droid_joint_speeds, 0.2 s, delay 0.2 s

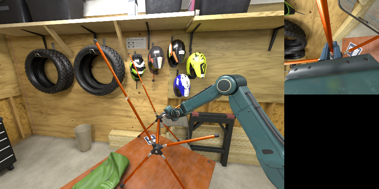R joints 14 34 103 6 -20 -118, 632 -187 269, 84 -31 -45, -54 -38 -75, 13. Camera 95 444 643, 78 -58 -25, -59 -80 0

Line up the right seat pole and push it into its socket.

[0.05, 0.00, -0.01, -0.14, 0.01, -0.10, 1.00]
